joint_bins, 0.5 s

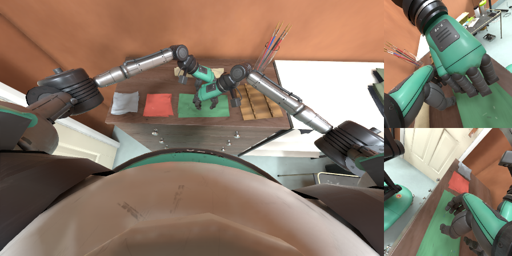R joints 39 34 -59 99 72 -67 -45, 389 -24 209, 0 -5 -100, -5 100 -5, 38, tips 15 21 124, 21 74 125, 4 74 125, -12 74 122, -27 75 109. L joints 56 25 -73 76 89 -53 -49, 478 -16 209, 0 -5 -100, -9 99 -5, 38, tips 15 -20 124, 21 -73 125, 4 -73 125, -13 -74 122, -27 -76 110. Torso joints 354. Base. Head 6 66. Camera 72 6 719, 38 4 -93, 10 -100 0

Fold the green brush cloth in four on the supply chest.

124 123 124 115 127 134 116 100 128 128 128 128 128 128 128 128 128 128 128 128 128 128 128 123 122 126 113 133 133 113 101 128 128 128 128 128 128 128 128 128 128 128 128 128 128 128 128 128 128 128 128 128
